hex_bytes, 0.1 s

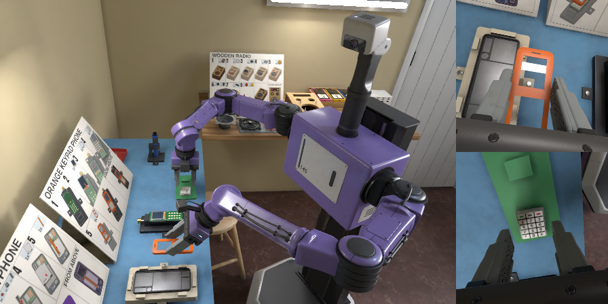R -104 789 961, 0 100 0, 100 0 7, 48. L -106 741 634, -68 73 -7, -10 -1 99, 47. Base. Camera 848, 4 56 83, 100 -7 0

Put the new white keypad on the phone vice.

8007FF83A8008008007E1800800800800800800988800800800
